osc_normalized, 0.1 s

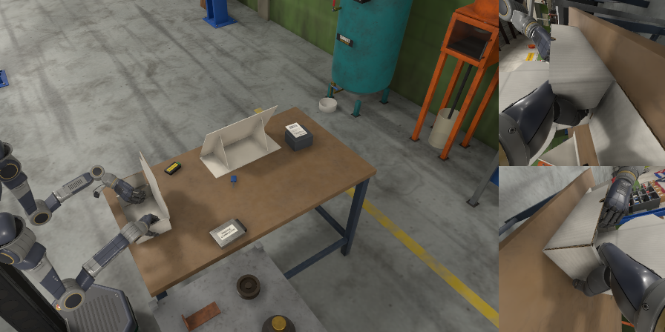R 510 -75 821, 50 -2 -86, 4 100 0, 12, tips 16 28 125, 21 57 127, 4 52 126, -13 52 122, -28 53 109. L 517 146 824, 71 -5 -70, 0 100 -7, 0, tips 17 -42 123, 24 -54 125, 4 -53 124, -13 -52 120, -27 -53 109. Base. Camera 419 -1184 2186, 34 64 -69, 86 -50 -4

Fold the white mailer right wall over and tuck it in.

[0.000, 0.000, 0.000, 0.000, 0.000, 0.000, 1.00, 0.004, 0.042, -0.009, -0.004, 0.008, -0.010, -0.005, -0.022, -0.006, 0.000, -0.009, 0.005, 0.000, -0.027, 0.000, 0.000, 0.000, 0.000, 0.000, 0.000, 0.000, 1.00, 0.000, 0.000, 0.000, 0.000, 0.000, 0.000, 0.000, 0.000, 0.000, 0.000, 0.000, 0.000, 0.000, 0.000, 0.000, 0.000, 0.000, 0.000]
